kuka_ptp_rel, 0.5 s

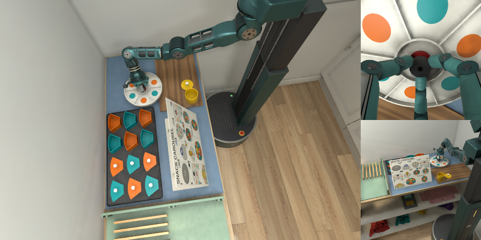R joints 9 62 31 39 -103 78, 644 -18 56, 0 0 -100, 14 -99 0, 27, tips 0 -22 152, 19 11 152, -19 11 152. Torso joints 669. Base. Camera 434 668 1117, 1 -37 -93, -99 14 -6

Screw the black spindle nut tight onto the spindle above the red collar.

PTP_REL {A1 0.28, A2 -9.46, A3 20.28, A4 0.85, A5 6.57, A6 25.22}
GRIP(11.6)
SET_thumb({thumb_x 0.0, thumb_y 0.1, thumb_z 0.5})
SET_index({index_x 1.1, index_y -0.5, index_z 1.1})
SET_middle({middle_x -0.6, middle_y -0.8, middle_z 1.3})
